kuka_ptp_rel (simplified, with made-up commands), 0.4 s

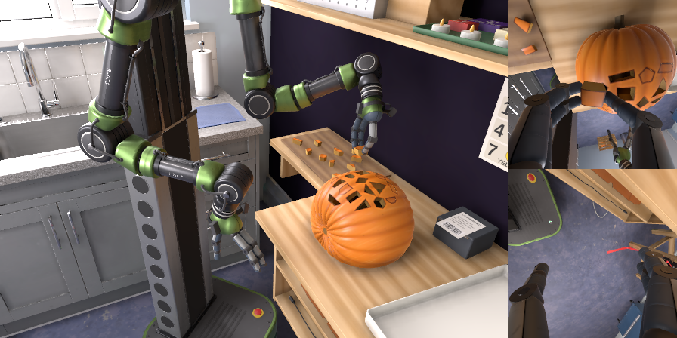R joints -7 -31 117 5 -107 16, 258 -203 67, 30 -6 -95, 94 -14 31, 126, tips 0 -75 146, 12 74 147, -12 74 147. L joints 17 0 116 49 -100 128, 461 226 239, -4 -21 -98, 59 -80 14, 28, tips 0 23 145, 12 -22 146, -12 -22 146. Torso joints 815. Base. Camera 626 -830 778, -39 76 -52, 90 45 -1

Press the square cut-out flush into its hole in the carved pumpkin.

L: PTP_REL {A1 -4.79, A2 -0.23, A3 -1.59, A4 0.00, A5 8.66, A6 11.31}
L: GRIP(13.2)
